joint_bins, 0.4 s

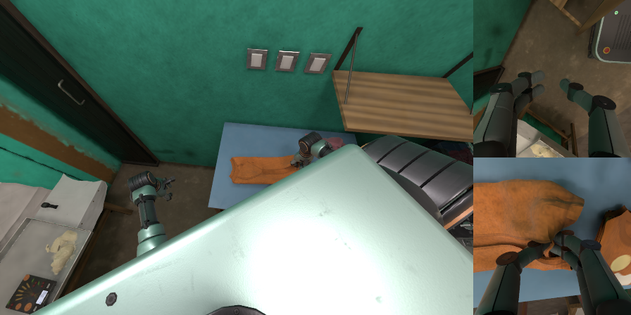R joints -22 42 89 34 -71 120, 277 -507 70, -7 -13 -99, -46 -87 15, 0, tips 0 -10 145, 12 3 145, -12 2 146. L joints 6 -8 79 -2 -76 0, 476 162 70, 14 -9 -99, -99 1 -14, 21, tips 0 20 145, 12 -19 147, -12 -19 147. Torso joints 926. Base. Head -28 62. Camera 109 -32 868, 41 -22 -88, -47 -88 0

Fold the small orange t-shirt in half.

135 118 154 102 91 143 0 128 128 128 128 128 128 128 128 128 128 128 128 128 128 128 43 128 128 128 128 128 128 128 128 128 128 128 128 128 128 128
